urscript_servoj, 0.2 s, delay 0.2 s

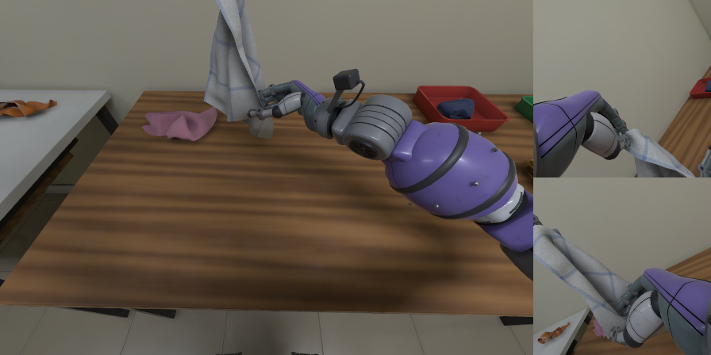R joints 78 43 -51 120 35 -38 108, 549 20 203, 12 94 -31, 99 -13 0, 26, tips 15 26 124, 21 67 126, 4 67 126, -13 69 121. L joints 135 47 -71 105 74 -59 34, 595 74 392, 39 -24 -89, -76 47 -46, 0, tips 17 -45 122, 21 -58 126, 6 -53 123, -13 -51 122. Torso joints 343. Base. Head 0 52. Camera 185 0 436, 62 0 -78, 0 -100 0
servoj([1.3597, 0.7436, -0.8980, 2.0957, 0.6102, -0.6570, 1.8812]) # right
rq_move(186) # right
set_thumb([0.015, 0.026, 0.124]) # right
set_index([0.021, 0.067, 0.126]) # right
set_middle([0.004, 0.067, 0.126]) # right
set_ring([-0.013, 0.069, 0.121]) # right
servoj([2.3619, 0.8121, -1.2395, 1.8243, 1.2843, -1.0286, 0.5889]) # left
rq_move(255) # left
set_thumb([0.017, -0.045, 0.122]) # left
set_index([0.021, -0.058, 0.126]) # left
set_middle([0.006, -0.053, 0.123]) # left
set_ring([-0.013, -0.051, 0.122]) # left
set_torso([0.343])
set_base([0.000, 0.000, 0.0000])
set_head([-0.0004, 0.9022])

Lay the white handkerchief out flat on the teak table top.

rq_move(225) # right
set_thumb([0.015, 0.033, 0.125]) # right
set_index([0.021, 0.057, 0.126]) # right
set_middle([0.004, 0.058, 0.126]) # right
set_ring([-0.013, 0.063, 0.121]) # right
set_thumb([0.021, -0.079, 0.100]) # left
set_index([0.019, -0.031, 0.112]) # left
set_middle([0.005, -0.044, 0.118]) # left
set_head([-0.0020, 0.9022])
